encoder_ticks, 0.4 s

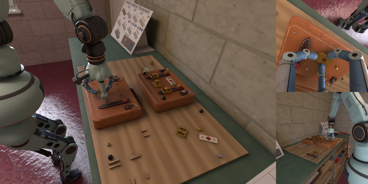R joints 58 25 113 10 39 -139, 224 -388 85, 0 -1 -100, 30 96 -1, 30, tips 0 -22 131, 21 11 132, -21 11 132. Torso joints 279. Base. Camera 2 -853 503, 52 58 -63, 76 -65 3
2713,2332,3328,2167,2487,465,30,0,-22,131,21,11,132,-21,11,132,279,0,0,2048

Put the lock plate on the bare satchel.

2704,2337,3325,2140,2480,501,15,0,-19,130,10,9,126,-11,10,127,279,0,0,2048
